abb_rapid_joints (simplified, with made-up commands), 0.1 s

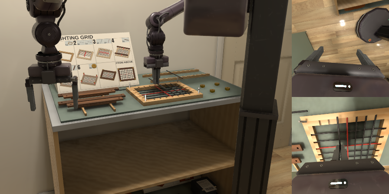R joints 64 71 -95 112 -64 -19 -5, 353 -309 73, 0 0 -100, -73 -68 0, 4. L joints 107 60 -128 103 -65 3 -111, 450 329 162, 0 0 -100, -88 -47 0, 110. Torso joints 830. Base. Camera -87 990 463, 34 -88 -32, -94 -35 0
T_ROB_R: MoveAbsJ [63.6,70.8,-95.3,112.3,-64.4,-19.0,-5.4], v10, fine, tool0;
T_ROB_R: g_MoveTo 3.8;
T_ROB_L: MoveAbsJ [106.6,59.7,-128.3,103.0,-65.0,2.9,-111.1], v10, fine, tool0;
T_ROB_L: g_MoveTo 110.0;
Set_torso [830.2];
Set_base [0.0,0.0,0.0];

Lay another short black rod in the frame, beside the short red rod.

T_ROB_R: MoveAbsJ [63.0,70.6,-95.6,111.8,-63.6,-19.3,-5.8], v30, fine, tool0;
T_ROB_R: g_MoveTo 0.0;
Set_base [0.0,0.2,0.0];
